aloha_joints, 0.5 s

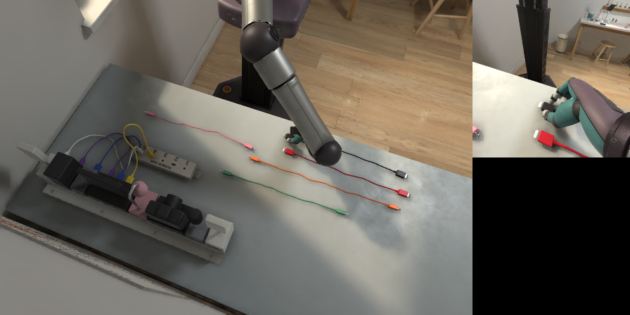R joints -22 86 41 57 148 -95 68, 392 276 794, 0 -49 -87, -100 -1 0, 6, tips 17 32 124, 15 61 125, 6 45 63, -10 42 56, -22 42 51. Torso joints 733. Base. Camera 969 316 1797, -39 -17 -90, -37 93 -1
[-0.388, 1.497, 0.722, 0.987, 2.579, -1.658, 1.188, 0.06, 0.017, 0.032, 0.124, 0.015, 0.061, 0.125, 0.006, 0.045, 0.063, -0.010, 0.042, 0.056, -0.022, 0.042, 0.051, 0.733, 0.000, 0.000, 0.000]

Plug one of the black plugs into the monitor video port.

[-0.383, 1.480, 0.727, 1.001, 2.584, -1.664, 1.194, 0.00, 0.020, 0.060, 0.113, 0.020, 0.034, 0.113, 0.006, 0.045, 0.063, -0.010, 0.043, 0.055, -0.021, 0.041, 0.051, 0.733, 0.000, 0.000, 0.000]
